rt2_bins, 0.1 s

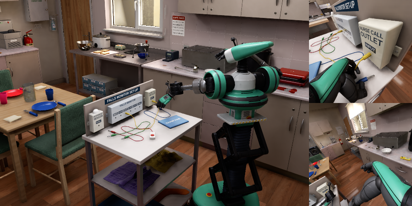R 487 -59 459, 22 76 -61, 97 -25 4, 96, tips 15 -12 123, 21 106 124, 4 106 125, -13 107 122, -28 104 102. L 607 391 28, 40 11 -91, 37 -93 5, 13, tips 17 -27 107, 17 -67 108, 6 -43 74, -10 -40 66, -22 -39 60. Base. Camera -1656 1119 998, 89 -27 -37, -28 -96 1

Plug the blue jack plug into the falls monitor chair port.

0 128 128 128 128 128 128 0 128 128 128 128 128 128 128 128 128 128 128 128 128 128 128 128 127 127 130 129 126 220 128 128 128 128 128 128 128 127 128 128 128 128 128 128 128 128 128 128
